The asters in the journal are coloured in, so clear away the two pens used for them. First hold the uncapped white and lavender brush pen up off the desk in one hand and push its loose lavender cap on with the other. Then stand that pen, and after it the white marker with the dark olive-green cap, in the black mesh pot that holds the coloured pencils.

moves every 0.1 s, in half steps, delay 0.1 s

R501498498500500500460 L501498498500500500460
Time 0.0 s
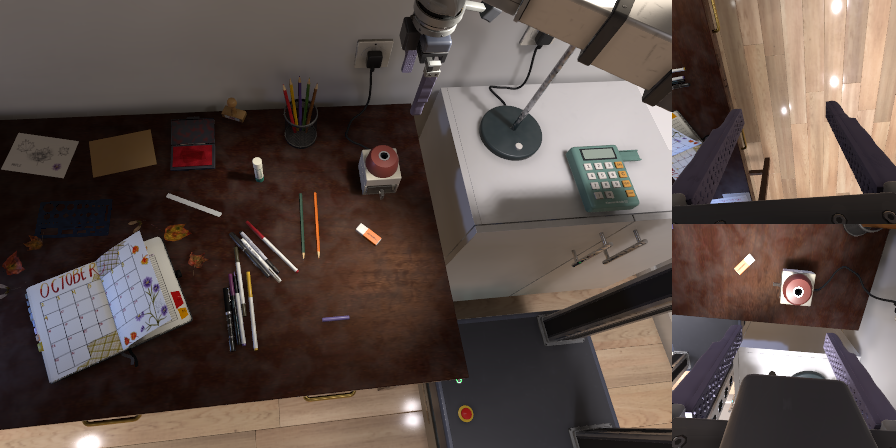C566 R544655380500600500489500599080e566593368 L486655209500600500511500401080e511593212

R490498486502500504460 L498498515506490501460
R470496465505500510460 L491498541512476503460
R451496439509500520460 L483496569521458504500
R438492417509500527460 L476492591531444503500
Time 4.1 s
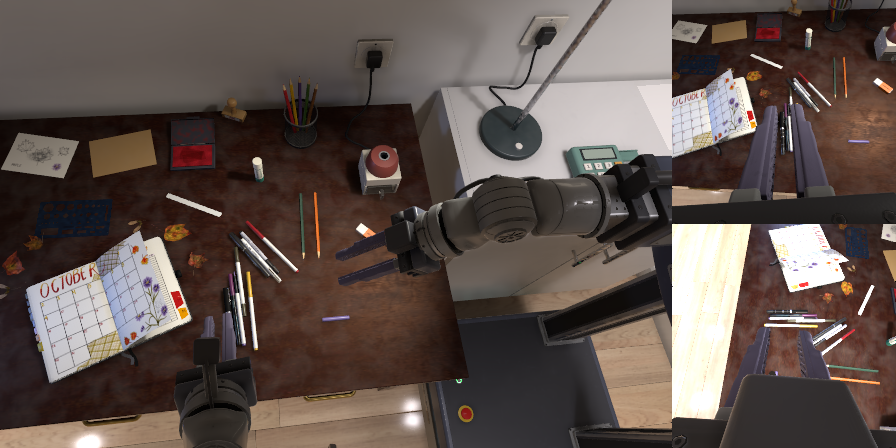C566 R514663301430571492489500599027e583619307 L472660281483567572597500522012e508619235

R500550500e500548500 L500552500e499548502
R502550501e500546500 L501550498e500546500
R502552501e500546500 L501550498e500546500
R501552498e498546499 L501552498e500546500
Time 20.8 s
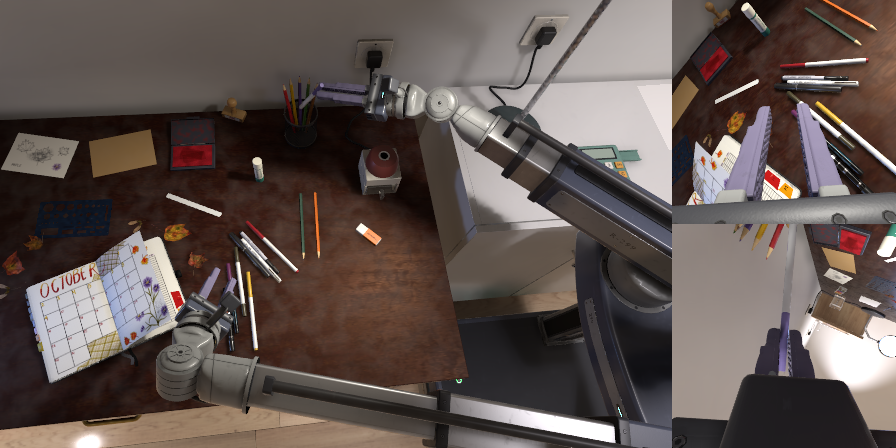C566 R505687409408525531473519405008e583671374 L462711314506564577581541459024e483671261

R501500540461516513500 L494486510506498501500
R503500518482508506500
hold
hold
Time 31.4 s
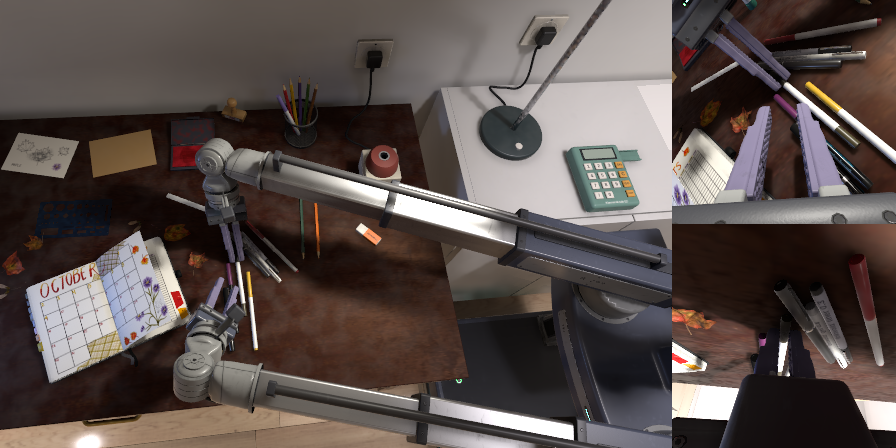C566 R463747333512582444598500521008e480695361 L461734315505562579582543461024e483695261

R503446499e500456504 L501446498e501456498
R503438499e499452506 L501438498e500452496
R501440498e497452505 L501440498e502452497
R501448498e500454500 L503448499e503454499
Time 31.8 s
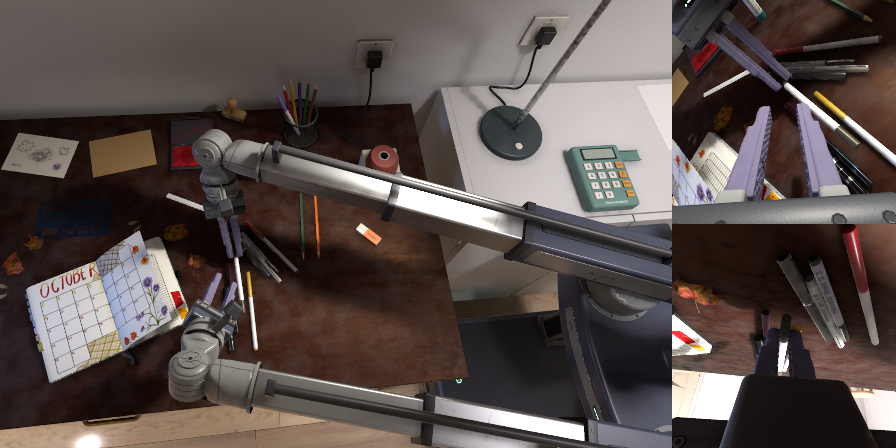C566 R463737333512581443598500521008e480685362 L461725315505561579582543462024e483685261

R501462498e500462496 L503462499e502462504
hold
R503494499
hold
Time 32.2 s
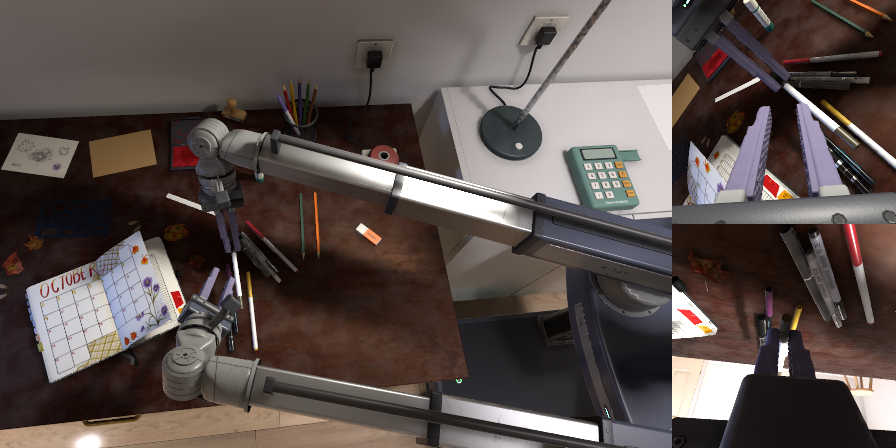C566 R463731333512582444598500521008e480680361 L461719315505562579582543461024e483680261

hold
hold
R505490510493494515500
R511484523487488532500
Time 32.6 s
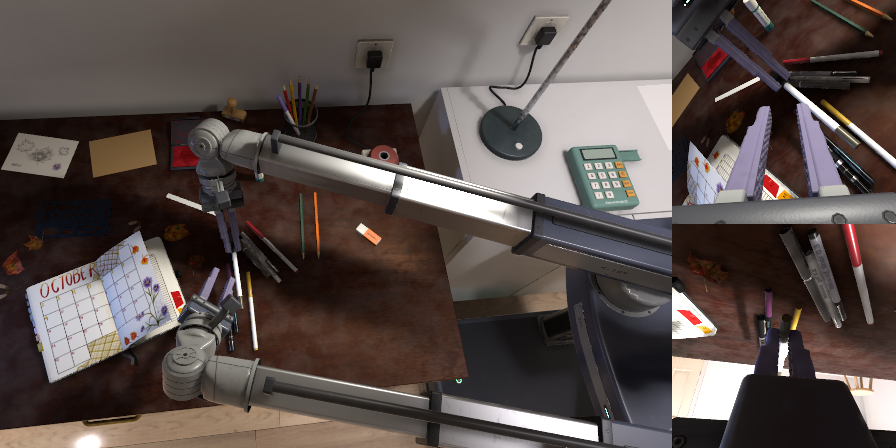C566 R463731333511581443597503522008e481680363 L461719315505562579582543461024e483680261

R516476538482484548500
R519468545482482559500
R521462550485482566500
R523458554490482569500
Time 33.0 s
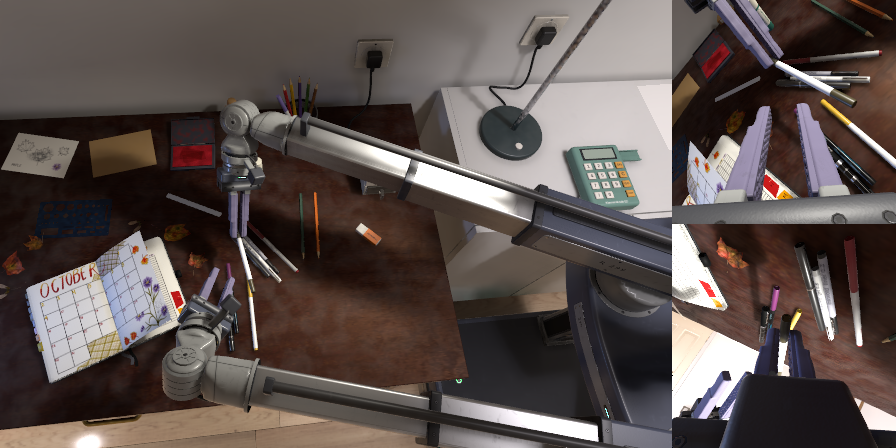C566 R466726342488573433585542531008e497680375 L461719315505562579582543461024e483680261

R524456557495486570500
R524452560499488570500
R528450562504492569500
R528448565509494569500
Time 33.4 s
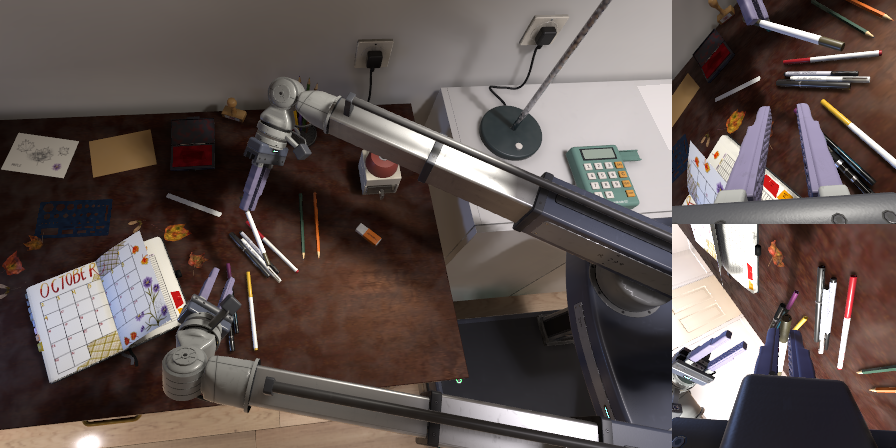C566 R471718355461559429552577536008e517680387 L461719315505562579582543461024e483680261

R532446569514498568500
R536446572519502568500
R540446576525504565500
R543446579531508564500
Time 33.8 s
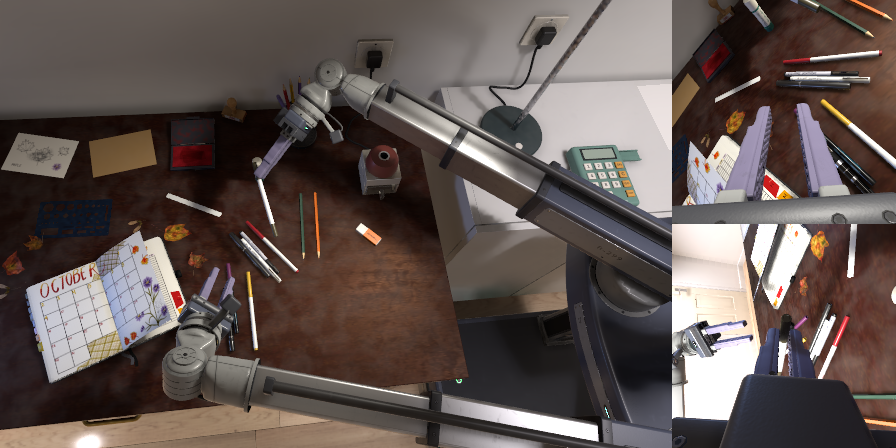C566 R477708370437543436512587547008e538680396 L461719315505562579582543461024e483680261

R548448582536510560500
R553450585541514559500
R558454588547516553500
R563456588550518548500
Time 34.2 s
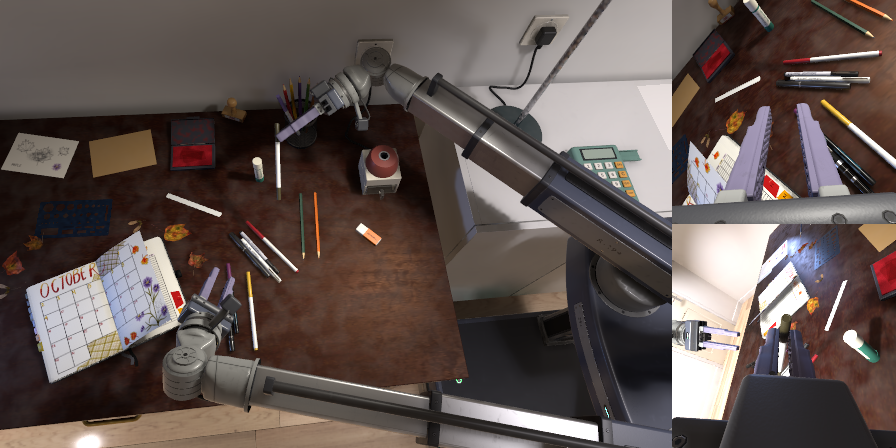C566 R488698388417528453484570570008e559680401 L461719315505562579582543461024e483680261

R566462591556520542500
R572466592561522538500
R575474589564524530500
R574478581562524522500
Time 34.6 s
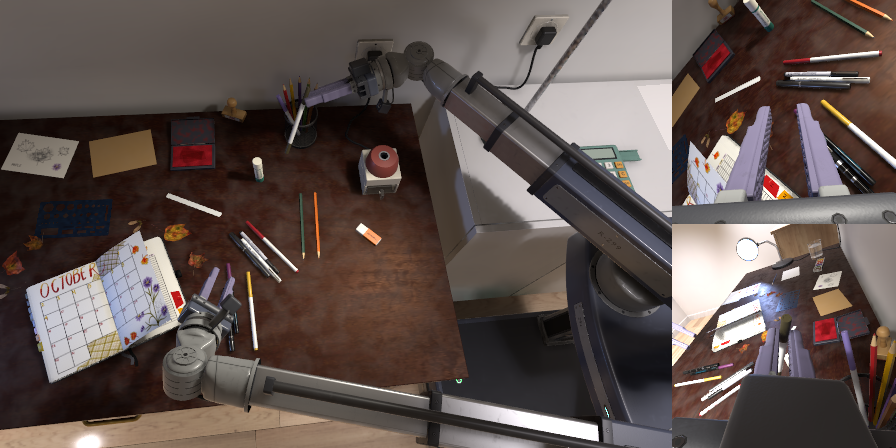C566 R502692407405519476482530594008e578680404 L461719315505562579582543461024e483680261

R561484564552520516500
R545490545538514507500
R523494524521508504500
R509496508
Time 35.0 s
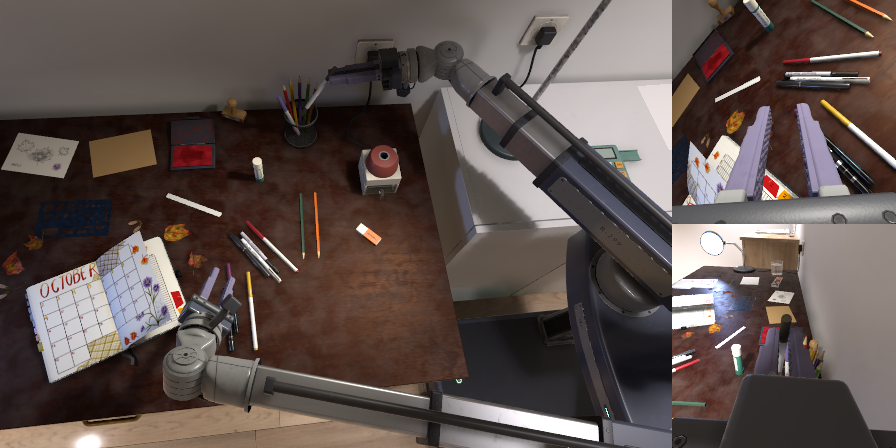C566 R511690418402516491491502600008e589680404 L461719315505562579582543461024e483680261

hold
hold
hold
R494512494503500492500
R486530489507502485500
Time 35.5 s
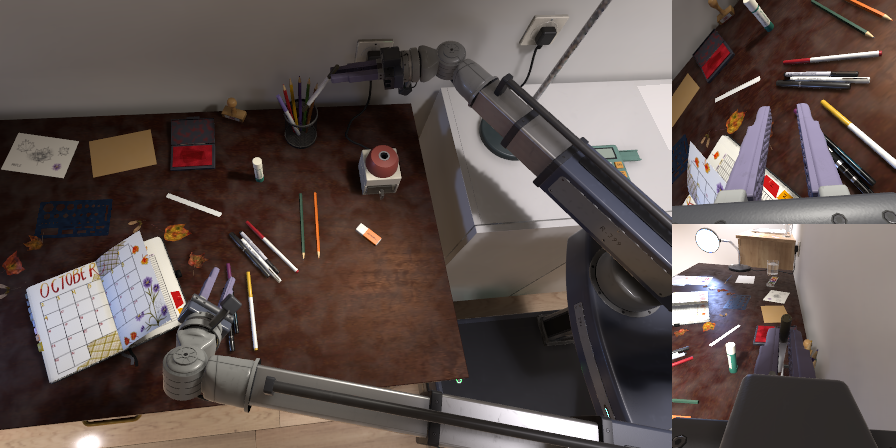C566 R511691418402516491491501600008e588680403 L461719315505562579582543461024e483680261

R478544486511504479500
R475550484513504475500
R473554483512502472500
R473554483512502472500
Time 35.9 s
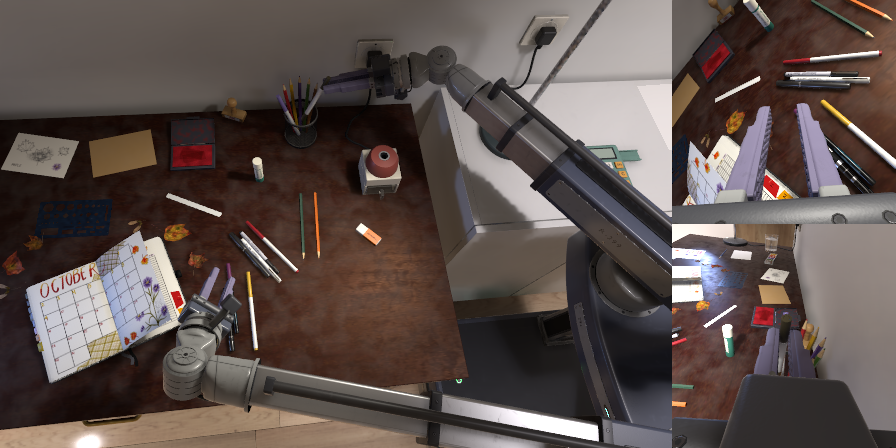C566 R507700415405531495493495600008e582680399 L461719315505562579582543461024e483680261

R475550484511502474500
R476544485510502476500
R478540486511502479500
R480534487510502480500
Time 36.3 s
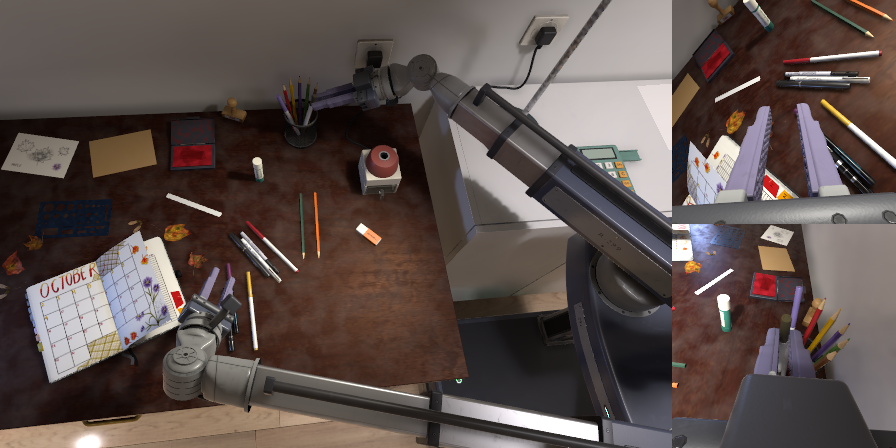C566 R501710412412547499493488599008e573680395 L461719315505562579582543461024e483680261

R485526491508500484500
R490518494505500489510
R496508495503500495508
R500500496501500498500
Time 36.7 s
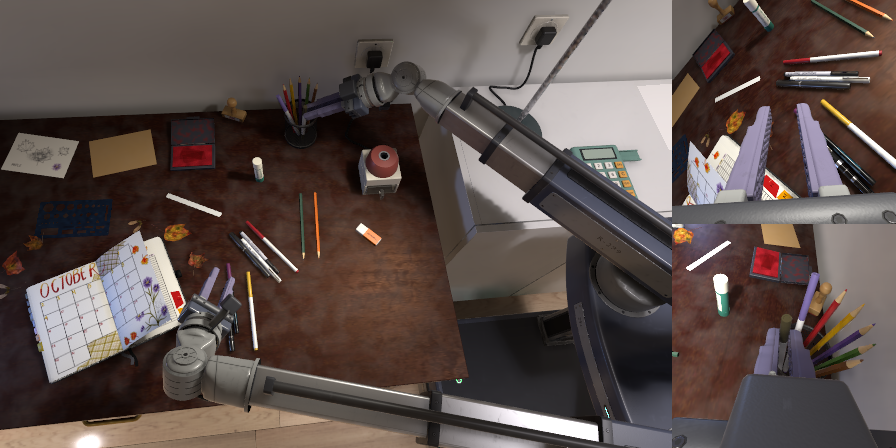C566 R498715411417556503492484598008e569680393 L461719315505562579582543461024e483680261

hold
hold
hold
hold
